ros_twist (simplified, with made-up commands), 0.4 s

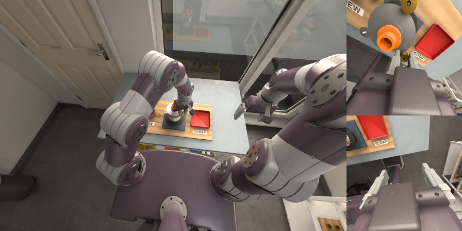R 332 -296 363, 0 0 -100, 0 -100 0, 94. L 424 1 193, 1 0 -100, 40 -92 0, 24. Base. Head 7 60. Camera 9 6 878, 49 6 -87, 12 -99 0

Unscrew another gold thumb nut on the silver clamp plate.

right_twist: {linear: {x: -0.001, y: 0.001, z: 0.000}, angular: {x: 0.00, y: 0.00, z: 0.00}}
right_gripper: {position: 0.094}
left_twist: {linear: {x: 0.001, y: 0.000, z: 0.001}, angular: {x: -0.04, y: 0.01, z: 2.23}}
left_gripper: {position: 0.000}
cmd_vel: {linear: {x: 0.000, y: 0.000}, angular: {z: 0.000}}
head: {pan: 0.00, tilt: 0.00}
